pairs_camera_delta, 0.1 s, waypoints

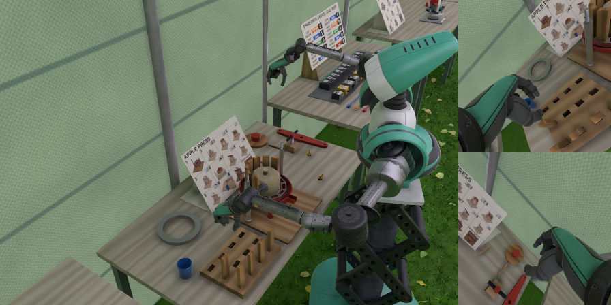R 233 -343 2089, 4 82 57, -93 -17 32, 27, tips 16 18 124, 15 77 125, 6 43 74, -10 40 66, -21 39 59. L 3 261 1525, 4 82 57, 71 38 -60, 29, tips 15 -25 124, 24 -68 125, 6 -69 125, -10 -40 66, -21 -39 59. Base. Camera 1309, -4 -82 -57

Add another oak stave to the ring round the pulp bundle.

R: position x=+0 y=+1 z=+0 rotation rx=+0.2 ry=-0.3 rz=-0.3 grip=-1 thumb thumb_x=+0 thumb_y=+0 thumb_z=+0 index index_x=+0 index_y=+0 index_z=+0 middle middle_x=+0 middle_y=+0 middle_z=+0 ring ring_x=+0 ring_y=+0 ring_z=+0 little little_x=+0 little_y=+0 little_z=+0 | L: position x=-22 y=+95 z=+0 rotation rx=-0.1 ry=-4.3 rz=-2.8 grip=+1 thumb thumb_x=+0 thumb_y=+0 thumb_z=+0 middle middle_x=+0 middle_y=+0 middle_z=+0 ring ring_x=+0 ring_y=+0 ring_z=+0 little little_x=+0 little_y=+0 little_z=-1 | base forward=+0 left=+0 turn_left=+0.0
